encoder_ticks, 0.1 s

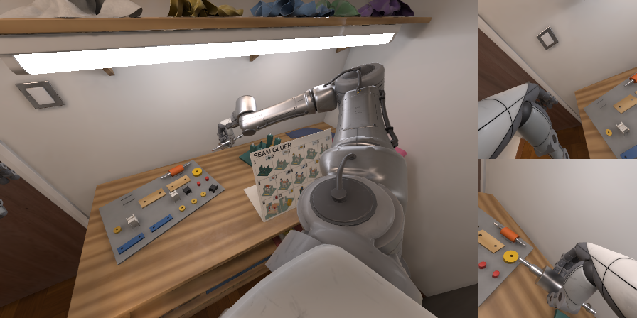R joints 67 92 -89 112 56 -36 58, 632 -478 186, 0 0 -100, 100 -1 0, 33, tips 14 25 134, 25 74 135, 7 74 135, -11 75 131. L joints 75 57 -53 123 61 -95 77, 635 150 361, 0 0 -100, -100 0 0, 104, tips 9 10 133, 25 -112 135, 6 -113 135, -11 -113 131. Torso joints 749. Base. Head -44 41. Camera 117 -61 656, 54 -52 -66, -70 -72 0
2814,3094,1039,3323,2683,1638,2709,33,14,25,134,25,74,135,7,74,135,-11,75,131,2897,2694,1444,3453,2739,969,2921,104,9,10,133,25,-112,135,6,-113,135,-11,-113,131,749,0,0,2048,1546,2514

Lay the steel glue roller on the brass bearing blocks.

2812,3149,1032,3299,2777,1682,2592,19,17,59,123,23,56,130,6,62,131,-11,70,130,2897,2694,1444,3453,2738,969,2921,104,9,10,133,25,-112,135,6,-113,135,-11,-113,131,749,0,0,2048,1546,2514
